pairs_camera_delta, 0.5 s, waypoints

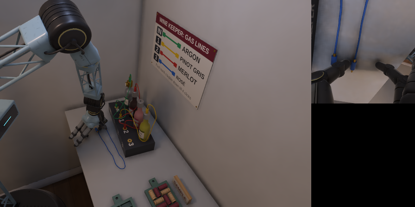R -368 166 1180, -23 69 69, -69 38 -62, 66, tips 0 -46 172, 30 125 157, 0 43 174, -30 121 160. Base. Camera 942, 12 -76 -64

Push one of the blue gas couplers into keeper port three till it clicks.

position x=-5 y=+7 z=+7 rotation rx=-0.3 ry=-0.3 rz=+0.2 grip=-9 thumb thumb_x=+0 thumb_y=+5 thumb_z=-7 index index_x=+0 index_y=+0 index_z=+0 middle middle_x=+0 middle_y=-3 middle_z=-5 ring ring_x=+0 ring_y=+3 ring_z=-3 | base forward=+0 left=+0 turn_left=+0.0
